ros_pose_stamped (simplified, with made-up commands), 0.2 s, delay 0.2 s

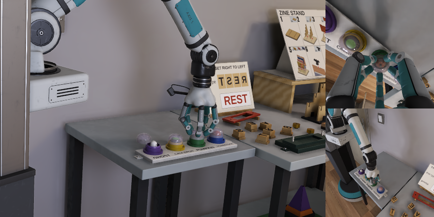R 577 -189 908, 0 0 -100, 87 -50 0, 39, tips 0 -25 146, 26 -8 146, 17 24 146, -16 22 146, -24 -8 146. Base. Camera -825 -1129 1427, 76 59 -26, 63 -77 8
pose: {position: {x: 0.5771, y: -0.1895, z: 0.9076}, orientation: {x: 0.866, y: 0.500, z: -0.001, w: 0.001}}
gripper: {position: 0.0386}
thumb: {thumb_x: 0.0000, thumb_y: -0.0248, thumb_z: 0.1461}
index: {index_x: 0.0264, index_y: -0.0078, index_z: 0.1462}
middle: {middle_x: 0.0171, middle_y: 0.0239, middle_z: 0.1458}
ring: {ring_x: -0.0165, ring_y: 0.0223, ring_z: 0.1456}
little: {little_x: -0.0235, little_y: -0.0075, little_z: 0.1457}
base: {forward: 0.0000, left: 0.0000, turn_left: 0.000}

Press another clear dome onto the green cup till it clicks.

pose: {position: {x: 0.5771, y: -0.1885, z: 0.9027}, orientation: {x: 0.866, y: 0.500, z: -0.001, w: 0.001}}
gripper: {position: 0.0237}
thumb: {thumb_x: 0.0000, thumb_y: -0.0096, thumb_z: 0.1384}
index: {index_x: 0.0052, index_y: -0.0022, index_z: 0.1359}
middle: {middle_x: 0.0044, middle_y: 0.0068, middle_z: 0.1359}
ring: {ring_x: -0.0041, ring_y: 0.0065, ring_z: 0.1364}
little: {little_x: -0.0047, little_y: -0.0012, little_z: 0.1358}
base: {forward: -0.0001, left: 0.0000, turn_left: 0.000}
